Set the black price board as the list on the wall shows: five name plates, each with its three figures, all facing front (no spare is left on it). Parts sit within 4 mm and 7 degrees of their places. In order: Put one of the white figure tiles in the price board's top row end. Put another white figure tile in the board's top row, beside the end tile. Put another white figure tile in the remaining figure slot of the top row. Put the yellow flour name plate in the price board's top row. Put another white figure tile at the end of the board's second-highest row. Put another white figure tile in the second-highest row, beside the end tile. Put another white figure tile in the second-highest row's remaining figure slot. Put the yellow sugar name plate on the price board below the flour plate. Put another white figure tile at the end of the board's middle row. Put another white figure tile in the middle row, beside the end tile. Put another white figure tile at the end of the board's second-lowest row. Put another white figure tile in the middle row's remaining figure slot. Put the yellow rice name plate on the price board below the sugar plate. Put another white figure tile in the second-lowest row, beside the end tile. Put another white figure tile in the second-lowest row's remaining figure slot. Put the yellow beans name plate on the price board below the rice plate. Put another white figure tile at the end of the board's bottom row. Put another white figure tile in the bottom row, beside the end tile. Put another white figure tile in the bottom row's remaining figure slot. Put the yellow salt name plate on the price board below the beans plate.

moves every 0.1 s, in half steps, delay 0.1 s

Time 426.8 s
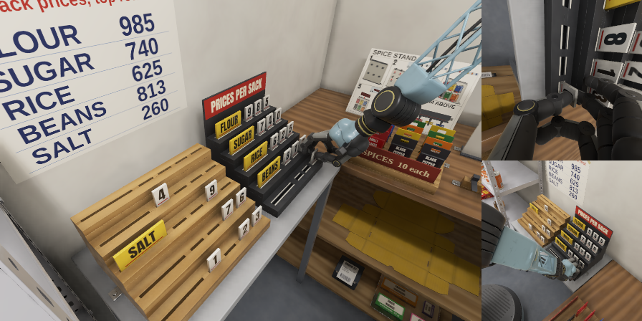C538 R565629422457583536435444551000t500506666i530551678m500529680r470475619e644470369

Rt500504496m500504500
R500500500t500506494
Rt500507494m500504500
Rt500504496m500504500
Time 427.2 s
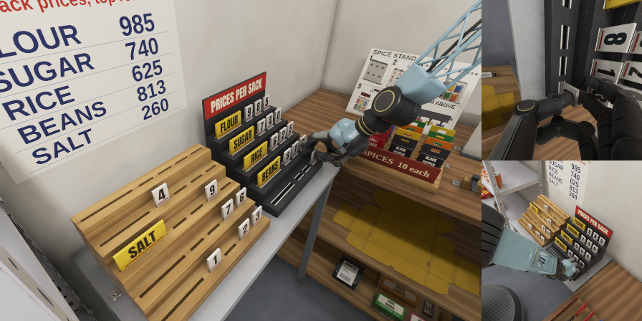C538 R565629422457583536435444551000t500511661i530551678m500533680r470475619e644470369

Rt500500501
Rt500498502m500502500
Rm500502499
Rt500498501m500502499
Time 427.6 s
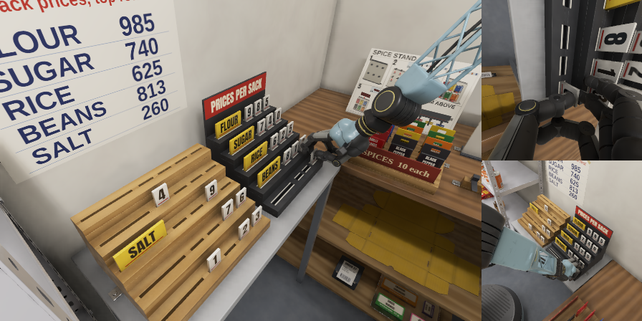C538 R565629422457583536435444551002t500510662i530551678m500536679r470475619e644470369

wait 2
Rm500500501
hold
R500496500m500499500
R500476500
R497456498
R485450483m500501499
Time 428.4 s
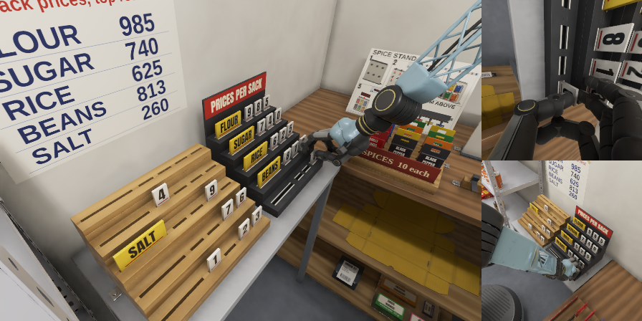C538 R565624422457583536435444551002t500509662i530551678m500535679r470475619e644466367

R468460466
R446472446499500502500
R431482429
R424488421502500501500
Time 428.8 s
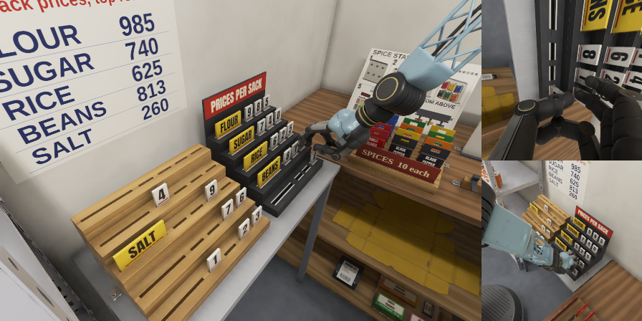C538 R557618414456583535435444551003t500509662i530551678m500536678r470475619e634457365

R423490420503500502500e436486504
R424492419502500504500
R425492420502498507500
R423492420502498507500
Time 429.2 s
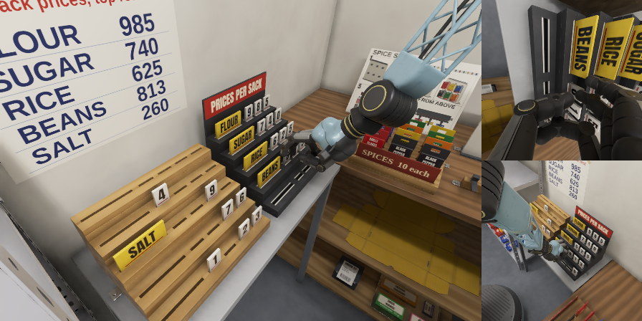C538 R541615397454581537436441550003t500509662i530551678m500536678r470475619e621455366

R421492419504500505500
R421490419504500505500e431506508
R424492419504500505500e433512509
R425492420502500504500e424510504
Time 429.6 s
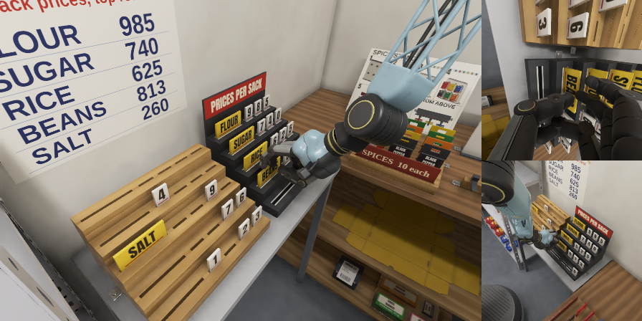C538 R522613377450578539439437548003t500509662i530551678m500536678r470475619e606457368

R423494423500500503500
R428500437
R440504456
R458510483
